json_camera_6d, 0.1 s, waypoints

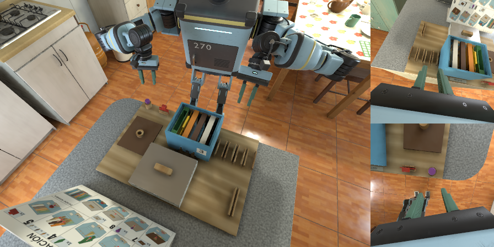R -174 -199 858, 0 68 73, -100 -6 5, 44. L 223 -83 685, -25 92 29, -92 -33 23, 26. Base. Camera 743, -2 -55 -84
{"right": {"position": [-0.174, -0.199, 0.858], "rotation": [-0.076, 0.727, -0.683, -0.997, -0.057, 0.050], "gripper": 0.044}, "left": {"position": [0.223, -0.083, 0.685], "rotation": [-0.312, 0.209, -0.927, -0.915, -0.328, 0.234], "gripper": 0.026}, "base": [0.000, 0.000, 0.000]}

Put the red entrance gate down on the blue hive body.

{"right": {"position": [-0.173, -0.199, 0.858], "rotation": [-0.075, 0.727, -0.682, -0.997, -0.055, 0.050], "gripper": 0.042}, "left": {"position": [0.222, -0.083, 0.684], "rotation": [-0.313, 0.212, -0.926, -0.915, -0.328, 0.234], "gripper": 0.026}, "base": [0.000, 0.000, 0.000]}
